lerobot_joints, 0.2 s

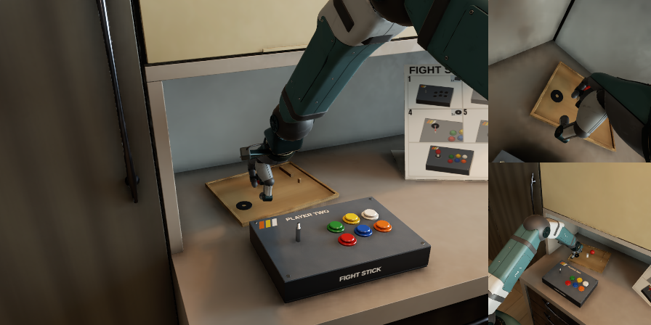R joints 14 57 81 5 8, 729 -147 56, 2 9 -100, 93 -36 -1, 28, tips 16 17 107, 16 77 107, 6 44 74. Torso joints 616. Camera 78 362 519, 73 -53 -42, -60 -80 -4
{"j1.pos": 14.1, "j2.pos": 57.2, "j3.pos": 80.8, "j4.pos": 5.2, "j5.pos": 8.4, "grip.pos": 30, "thumb_x.pos": 16.2, "thumb_y.pos": 16.9, "thumb_z.pos": 106.7, "index_x.pos": 16.3, "index_y.pos": 77.0, "index_z.pos": 107.2, "middle_x.pos": 6.1, "middle_y.pos": 43.6, "middle_z.pos": 74.2, "t1.pos": 615.8}

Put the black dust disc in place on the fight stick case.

{"j1.pos": 13.6, "j2.pos": 62.1, "j3.pos": 73.5, "j4.pos": 6.9, "j5.pos": 9.7, "grip.pos": 29, "thumb_x.pos": 16.1, "thumb_y.pos": 17.3, "thumb_z.pos": 106.0, "index_x.pos": 16.3, "index_y.pos": 77.1, "index_z.pos": 107.2, "middle_x.pos": 6.1, "middle_y.pos": 43.6, "middle_z.pos": 74.3, "t1.pos": 615.9}
